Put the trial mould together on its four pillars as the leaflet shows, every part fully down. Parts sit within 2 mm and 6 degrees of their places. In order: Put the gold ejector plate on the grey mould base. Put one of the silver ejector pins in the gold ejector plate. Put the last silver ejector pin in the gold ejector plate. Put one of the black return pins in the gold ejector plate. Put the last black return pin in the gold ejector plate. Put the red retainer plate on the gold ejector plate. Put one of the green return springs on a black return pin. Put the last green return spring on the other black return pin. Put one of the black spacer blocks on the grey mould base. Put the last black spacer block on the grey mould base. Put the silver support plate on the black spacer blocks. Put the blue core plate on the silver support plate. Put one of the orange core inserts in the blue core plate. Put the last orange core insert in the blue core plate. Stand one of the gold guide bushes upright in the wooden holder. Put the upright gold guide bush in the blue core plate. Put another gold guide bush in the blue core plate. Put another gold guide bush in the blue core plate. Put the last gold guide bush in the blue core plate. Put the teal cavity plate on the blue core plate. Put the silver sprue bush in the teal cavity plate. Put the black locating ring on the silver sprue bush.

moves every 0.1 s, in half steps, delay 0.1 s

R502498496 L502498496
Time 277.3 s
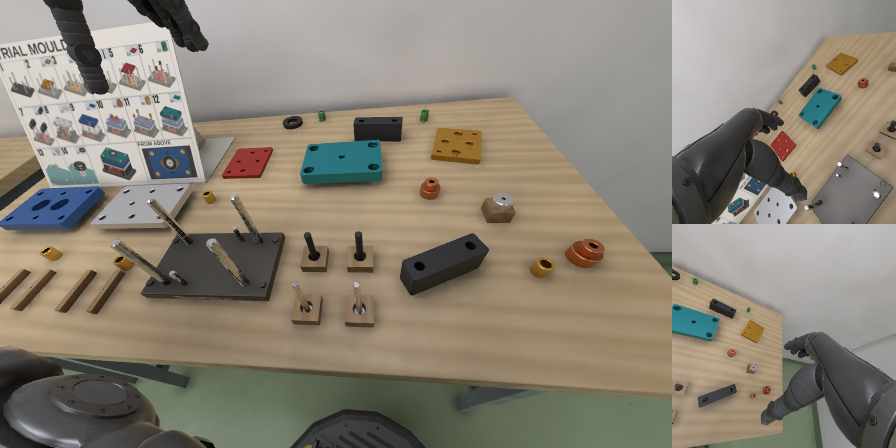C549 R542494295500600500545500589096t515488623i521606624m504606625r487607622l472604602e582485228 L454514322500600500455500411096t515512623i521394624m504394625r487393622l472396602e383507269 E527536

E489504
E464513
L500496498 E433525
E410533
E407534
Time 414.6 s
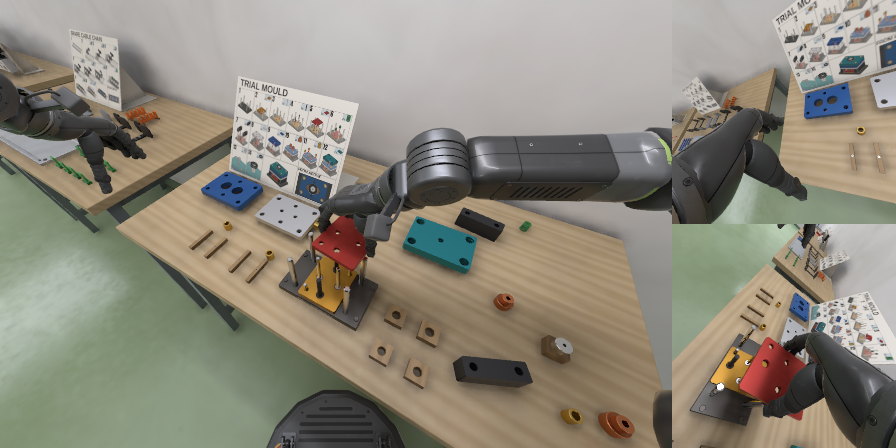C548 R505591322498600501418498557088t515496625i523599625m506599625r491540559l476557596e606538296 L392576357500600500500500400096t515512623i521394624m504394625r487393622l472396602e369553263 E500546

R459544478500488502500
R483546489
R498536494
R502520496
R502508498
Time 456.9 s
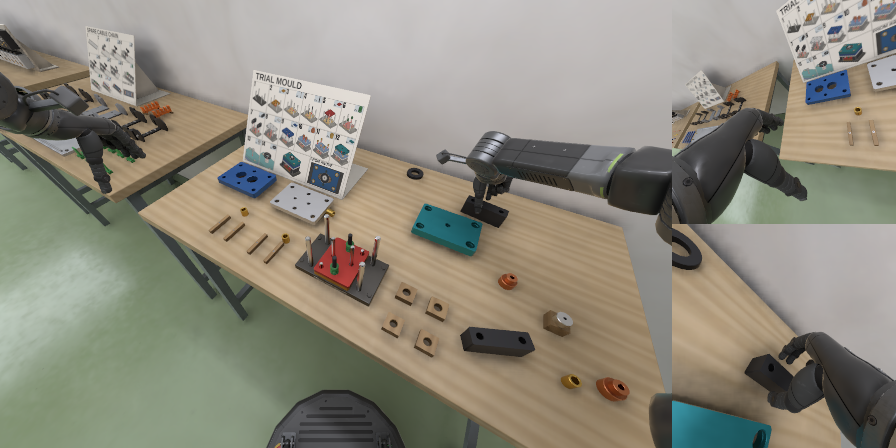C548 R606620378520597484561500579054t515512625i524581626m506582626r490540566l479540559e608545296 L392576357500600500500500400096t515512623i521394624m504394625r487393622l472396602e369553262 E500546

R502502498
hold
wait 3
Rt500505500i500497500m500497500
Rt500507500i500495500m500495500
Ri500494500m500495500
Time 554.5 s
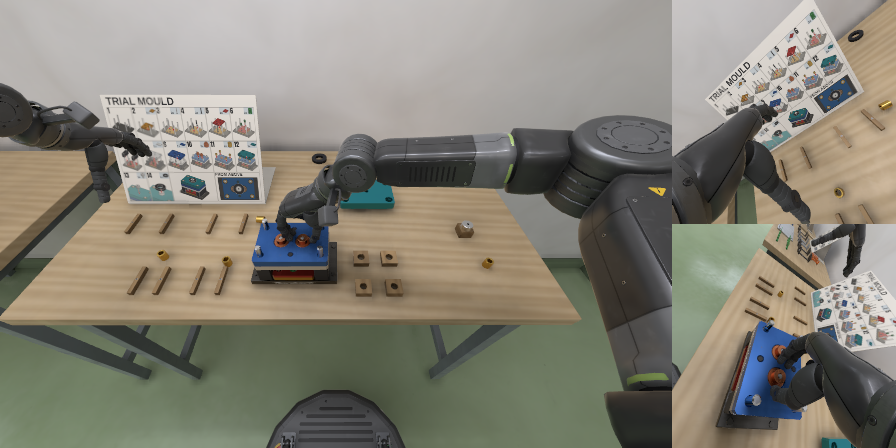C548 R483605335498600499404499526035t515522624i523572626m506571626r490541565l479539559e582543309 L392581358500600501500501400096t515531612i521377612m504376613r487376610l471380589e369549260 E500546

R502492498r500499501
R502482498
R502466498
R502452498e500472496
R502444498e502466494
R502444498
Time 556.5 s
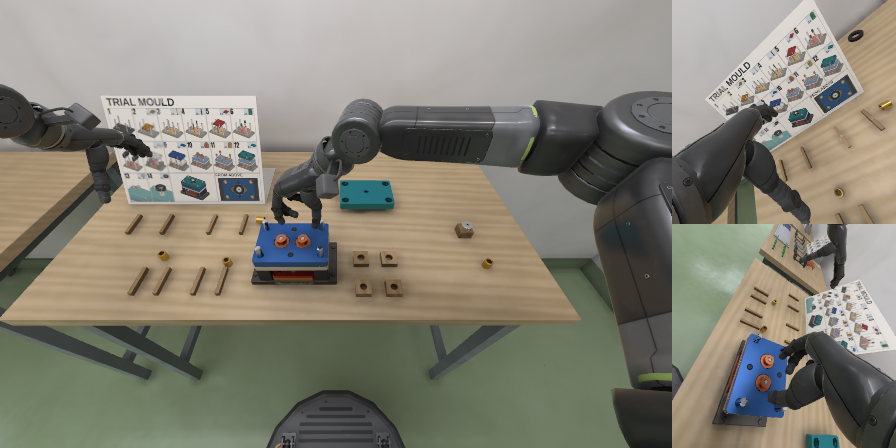C548 R483591335498600499404499527046t515509626i521588628m505553610r490540566l479539560e583537308 L392581358500600501500501400096t515531612i521377612m504376613r487376610l471380589e369549260 E500546

Rm501500483
Rm500500492
hold
Rm500499498
hold
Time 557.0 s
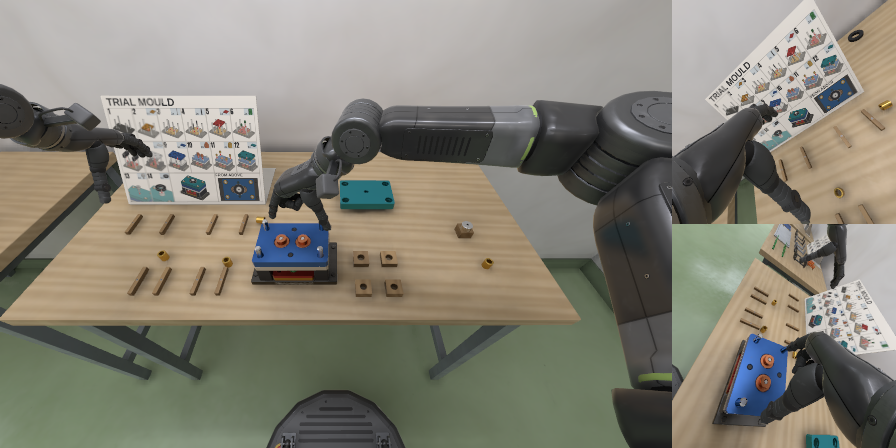C548 R483591335498600499404499526071t515488623i515605624m506544575r490540566l479539560e583537308 L392581358500600501500501400096t515531612i521377612m504376613r487376610l471380589e369549260 E500546

B500503500
B500511500
B500522500
B500534500
B500543500
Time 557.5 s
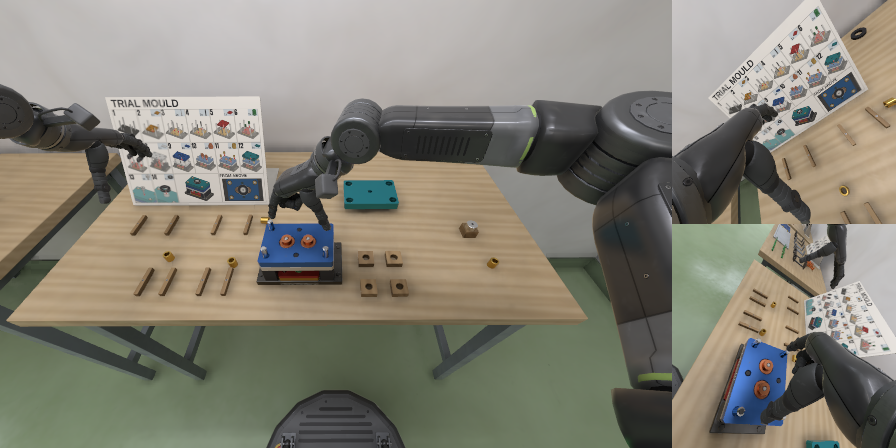C548 R483591335498600499404498526071t515488623i515605624m506544574r490540566l479539560e582537308 L392581358499600501500501400096t515531612i521377612m504376613r487376610l471380589e368549260 E500546

B500550500
B500554499
B500554499
B501552500
B501547500
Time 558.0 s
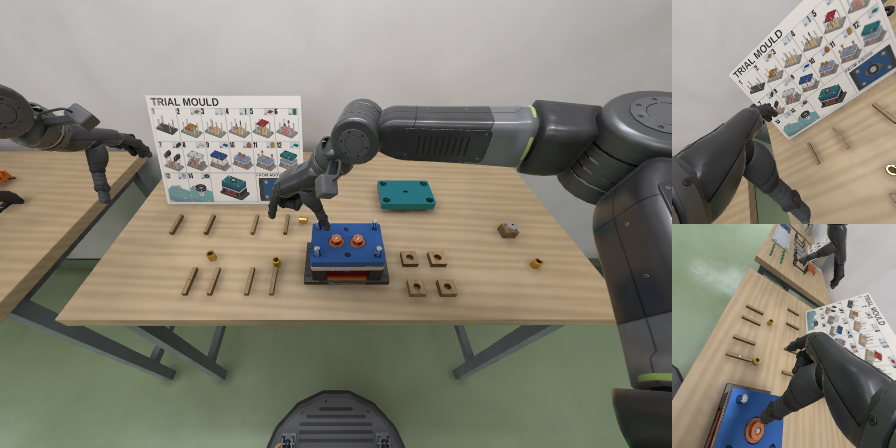C548 R483591335499600499404499526071t515488623i515605624m506544574r490540566l479539560e583537308 L392582358500600501500501400096t515531612i521377612m504376613r487376610l471380589e369549260 E500546

B500539500
B500529500
B500518500
hold
hold
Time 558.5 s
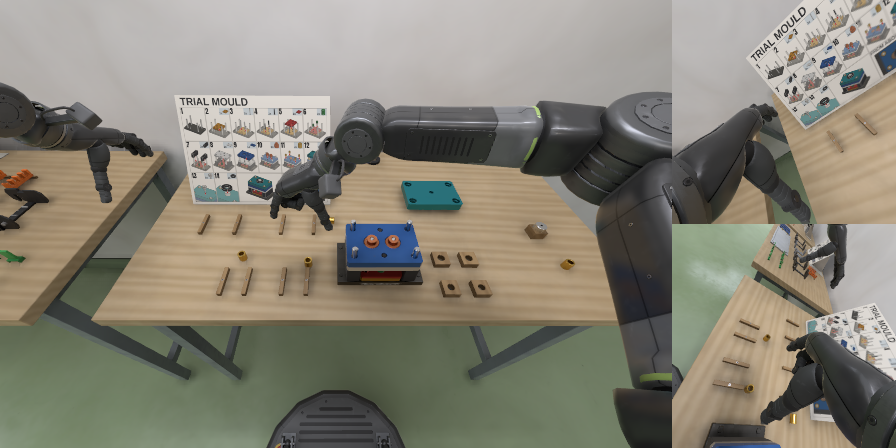C548 R485591335499600499404499527071t515488623i515605624m506544574r490540566l479539560e585537308 L394581358500600501500501400096t515531612i521377612m504376613r487376610l471380589e371549260 E500546

hold
hold
hold
hold
hold
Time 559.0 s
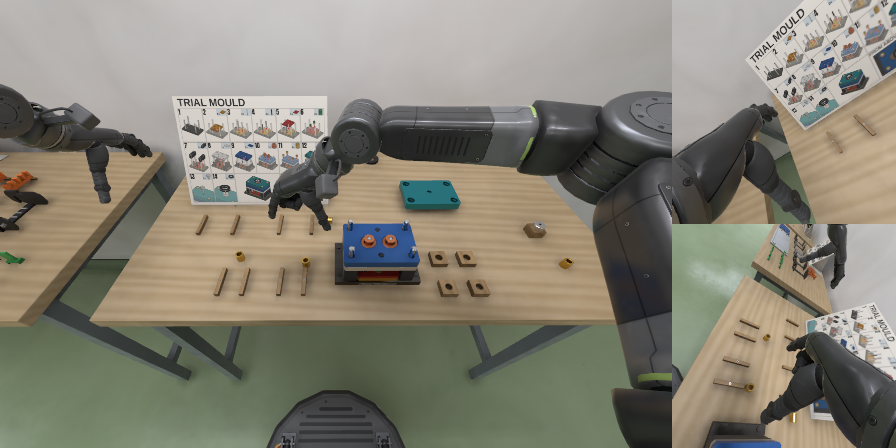C548 R483591335498600499404499526071t515488623i515605624m506544574r490540566l479539560e582537308 L392581358500600501500501400096t515531612i521377612m504376613r487376610l471380589e368549260 E500546

hold
hold
hold
hold
hold
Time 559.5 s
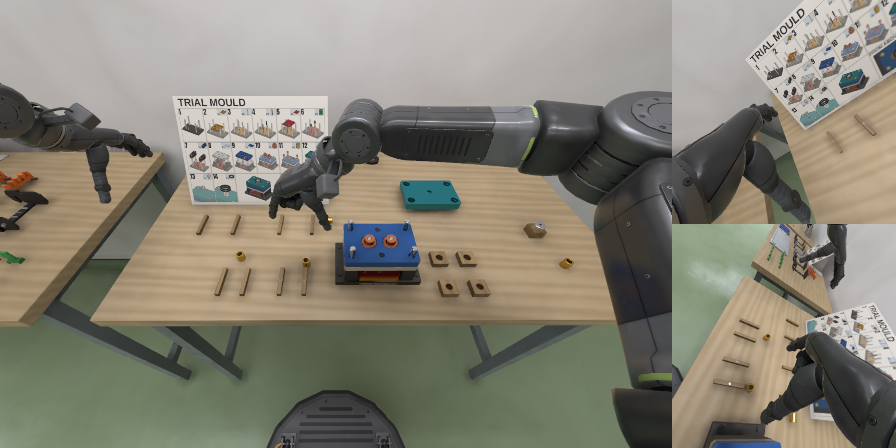C548 R483591335498600499404499526071t515488623i515605624m506544574r490540566l479539560e582537308 L392581358500600501500501400096t515531612i521377612m504376613r487376610l471380589e369549260 E500546

hold
hold
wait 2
R504500500502502498500t500502501i500492502
R504502504502506496500t500507501i500487501
R507506512506514494500t500512501i500484501
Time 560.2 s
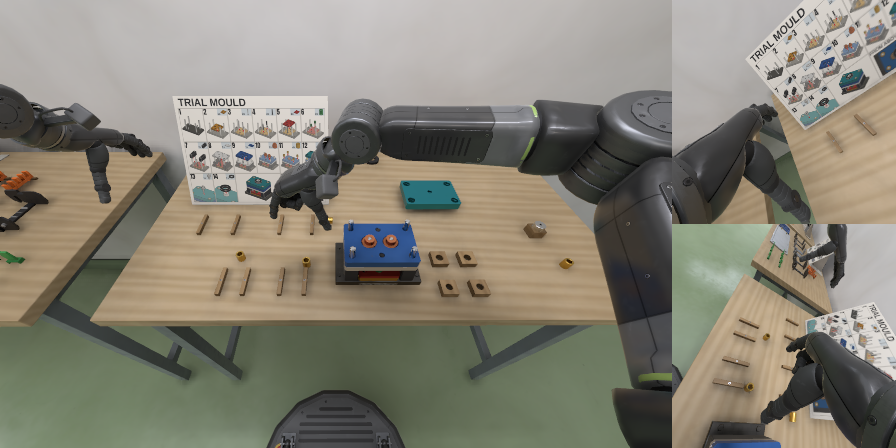C548 R484592336499600500404499527068t515489623i515601625m506544574r490540566l479539560e582537308 L392581358500600501500501400096t515531612i521377612m504376613r487376610l471380589e369549260 E500546

R507512520508522490500t500513501i500488500
R509516524509530486500i500488500
R511518528511534483500i500487500
R513518529513536483500t499503498i499495500
R511520530513534483500t499508499i499495500
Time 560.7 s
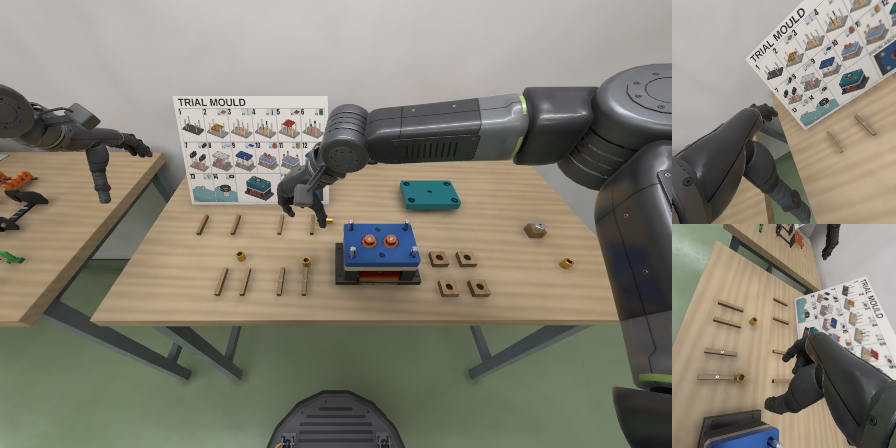C548 R486595342510599506412506548043t516504625i515578625m506544574r490540566l479539560e578531308 L392581358500600501500501400096t515531612i521377612m504376613r487376610l471380589e369549260 E500546

R511520530513534481500t500510500i500497500e450476504
R511520530511536481500t500511500e444478505
R511518532513536481500t501503500i501495500
R511520532513534483500t501513498i502484497m500500498r500500498l500500498
R511520532513534481500t500502500i500501500m500500501r500501500l500499500
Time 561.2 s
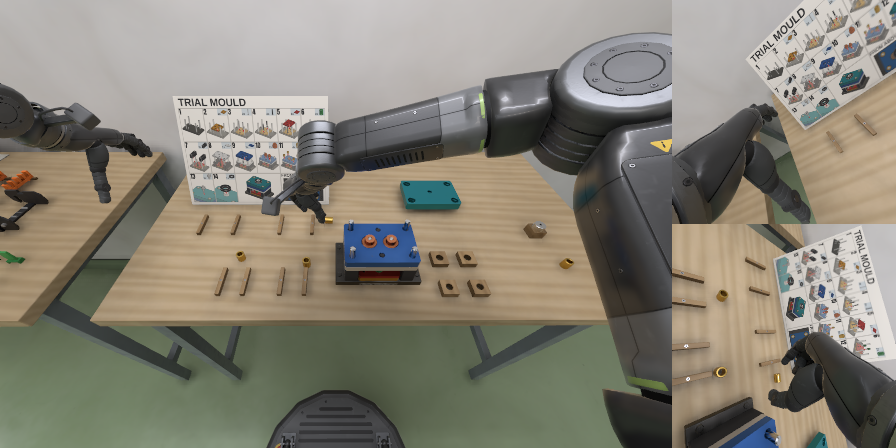C548 R489601350527596511432511573028t515515624i516573625m506544574r490540566l479539559e567526309 L392581358500600501500501400096t515531612i521377612m504376613r487376610l471380589e369549260 E500546

R511520532511534481500t499501500m500500501r500500501
R511520532511536481500m500500501r500500501l500500501
R511522532513536483500
R511522532513534483500e446542510
R511520532513534481500e455566514
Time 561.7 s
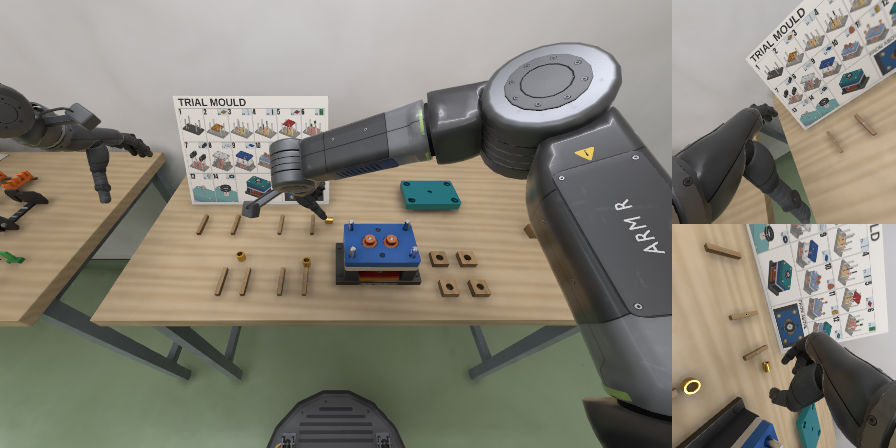C548 R491606359544589509459511590026t515518624i515575625m506544574r490540566l479539560e552528310 L393581358500600501500501400096t515531612i521377612m504376613r487376610l471380589e369549260 E500546

R513520531511534481500e455576512
R511522532513534481500e448576506
R512522534513534481500e442570499
R511524532511534483500e436572495
R511524528511530485500e441564489
